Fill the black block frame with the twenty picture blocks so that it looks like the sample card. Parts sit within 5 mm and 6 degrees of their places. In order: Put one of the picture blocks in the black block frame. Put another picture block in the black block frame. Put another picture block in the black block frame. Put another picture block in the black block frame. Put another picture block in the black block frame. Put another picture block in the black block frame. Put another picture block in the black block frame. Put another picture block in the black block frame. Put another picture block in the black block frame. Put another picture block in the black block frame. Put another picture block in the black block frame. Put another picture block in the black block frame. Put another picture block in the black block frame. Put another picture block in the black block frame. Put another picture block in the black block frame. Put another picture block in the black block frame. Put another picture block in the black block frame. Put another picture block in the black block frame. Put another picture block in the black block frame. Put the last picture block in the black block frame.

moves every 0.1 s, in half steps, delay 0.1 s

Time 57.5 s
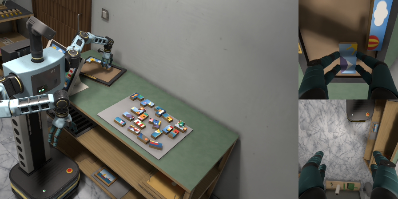C536 R426752503500600500557500582112t519434631i519566631m481566631r481434631e352708484 L450806771500600500542500591035t518525631i519474631m481475631r481525631e406725715

B442505500
B449504500
B458503500
B469502500
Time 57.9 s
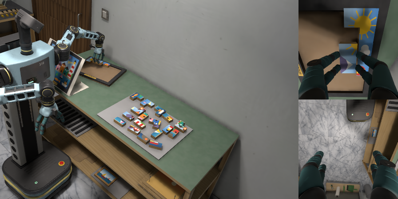C536 R408751517500600500557500582112t519434631i519566631m481566631r481434631e335708498 L432806786500600500542500591035t518525631i519474631m481475631r481525631e389725729

B481501500
B492501500
hold
hold
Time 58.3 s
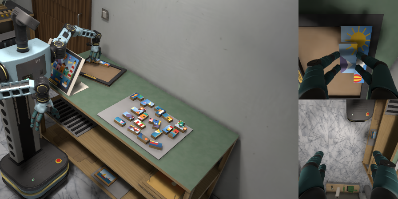C536 R404752520500600500557500582112t519434631i519566631m481566631r481434631e331708501 L429806789500600500542500591035t518525631i519474631m481475631r481525631e385725732

hold
hold
hold
L497500500
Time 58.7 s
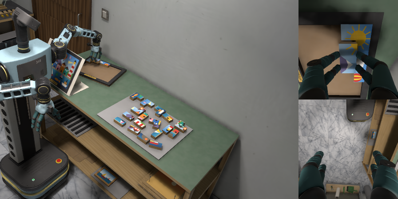C536 R405752520500600500557500582112t519434631i519566631m481566631r481434631e331708501 L429806788500600500542500591035t518525631i519474631m481475631r481525631e385725732

L499506496
L499510496
L499512496
L497514497
